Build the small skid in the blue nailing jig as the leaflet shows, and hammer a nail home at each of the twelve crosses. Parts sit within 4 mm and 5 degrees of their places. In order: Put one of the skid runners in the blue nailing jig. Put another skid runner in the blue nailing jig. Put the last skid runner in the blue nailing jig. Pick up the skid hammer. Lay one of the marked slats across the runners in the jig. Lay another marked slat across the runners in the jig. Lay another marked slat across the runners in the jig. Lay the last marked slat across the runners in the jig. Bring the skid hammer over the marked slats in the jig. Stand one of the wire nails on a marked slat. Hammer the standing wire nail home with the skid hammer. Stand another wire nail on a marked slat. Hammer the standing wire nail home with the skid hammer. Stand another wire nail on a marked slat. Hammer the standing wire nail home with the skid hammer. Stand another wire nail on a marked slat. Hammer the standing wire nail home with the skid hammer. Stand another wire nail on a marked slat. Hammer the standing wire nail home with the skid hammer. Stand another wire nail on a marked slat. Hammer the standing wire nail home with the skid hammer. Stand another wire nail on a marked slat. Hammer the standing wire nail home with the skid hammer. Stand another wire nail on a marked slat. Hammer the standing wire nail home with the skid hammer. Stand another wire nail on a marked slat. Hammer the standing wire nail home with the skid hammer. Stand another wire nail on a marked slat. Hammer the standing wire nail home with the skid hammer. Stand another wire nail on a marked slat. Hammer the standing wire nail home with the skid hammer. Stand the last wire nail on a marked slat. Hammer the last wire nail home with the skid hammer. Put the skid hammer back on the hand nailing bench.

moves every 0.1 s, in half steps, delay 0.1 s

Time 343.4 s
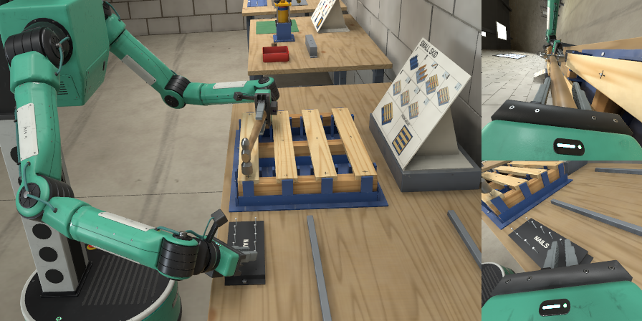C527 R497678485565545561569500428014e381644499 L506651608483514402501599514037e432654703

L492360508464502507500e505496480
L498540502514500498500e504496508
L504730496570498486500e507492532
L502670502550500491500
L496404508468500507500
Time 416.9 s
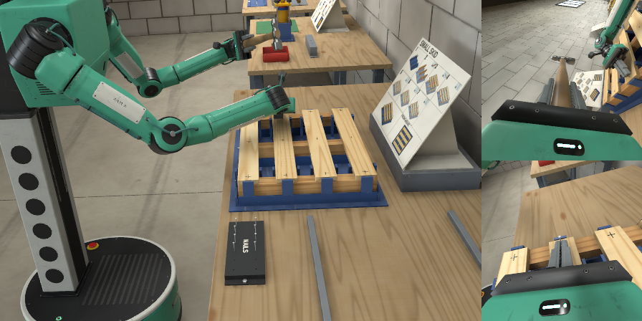C527 R527665672510549587599500488002e440643577 L505617723538468413510595469032e397658750

L503678474550498517500e479492523
L507716476561500524500e483486528
L496492500494500498500e506504492
L487280520433500472500e531520455
L483310518443500474500e531516459
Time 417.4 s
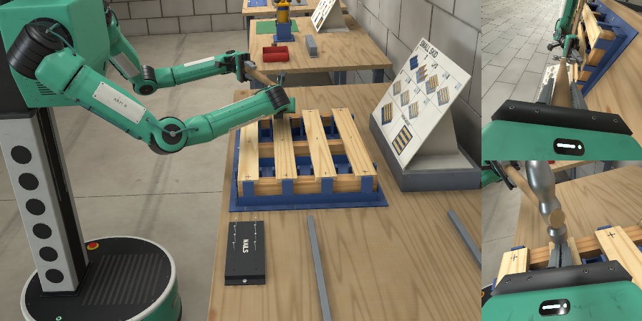C527 R527665672510549586599500488002e440644577 L506641720540493409502600493035e393657753

L490438506e517514472
Le510508484
L498496500492500498500e510504488
Le508504490
Le508504492
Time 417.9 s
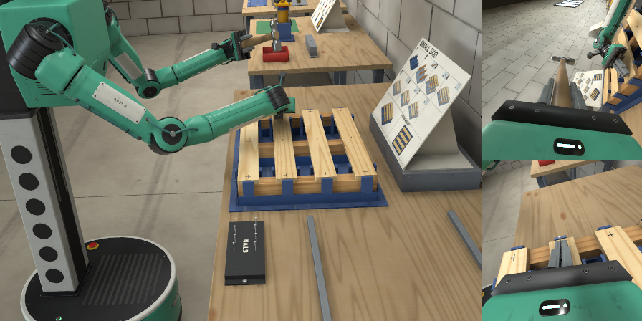C527 R527665672510549586599500488002e440643577 L504618723538468413512595471032e396658749

L496494500e508504494
L488494510494500496500e502502496
L488540504508500502500e490500504
L507676470551498521500e481492523
L517712452561500526500e489490520
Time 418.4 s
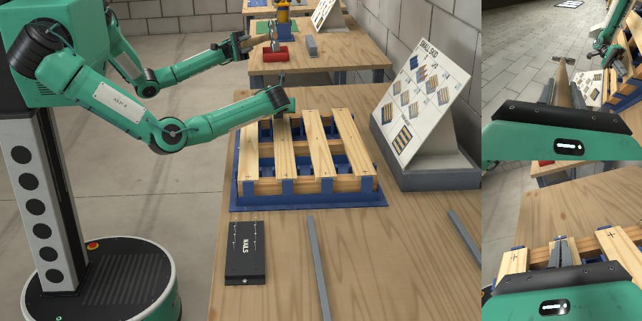C527 R527665672510549587599500488002e440644577 L503621724538471412511596474032e394658751

L502492486494500498500e510506488
L487280522433500470500e533518455
L483314524443500474500e531516461
L490440508474500489500e517512474
Le510508486
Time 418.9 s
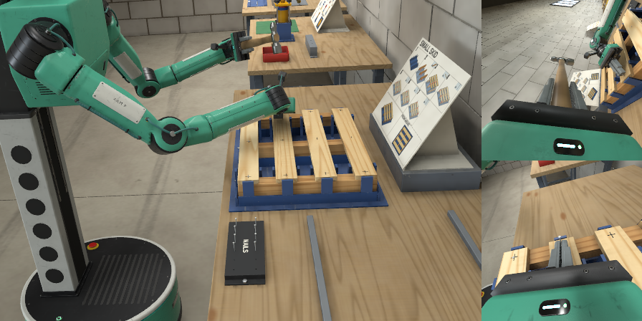C527 R527665672510549587599500488002e440644577 L503617722538470413512595472032e395658750

Le510504490
Le508504490
Le508502492
Le508502492
Le510504490
L494494496e506504490
L492498492496500498500e502506492
